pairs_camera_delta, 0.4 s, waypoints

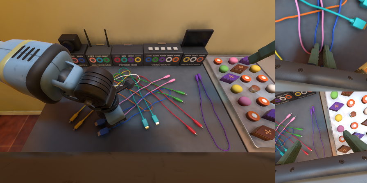R 348 -82 272, -1 25 97, 100 0 1, 110. L -71 96 430, 12 51 85, 48 72 -50, 13. Base. Head 0 55. Camera 426, 0 -57 -82

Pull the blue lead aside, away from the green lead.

R: position x=+0 y=+0 z=+0 rotation rx=-0.3 ry=-0.3 rz=+0.6 | L: position x=+0 y=+3 z=+4 rotation rx=+0.1 ry=-0.3 rz=-0.5 grip=-13 | base forward=+0 left=+1 turn_left=-0.1 | head pan=-0.3 tilt=-0.8
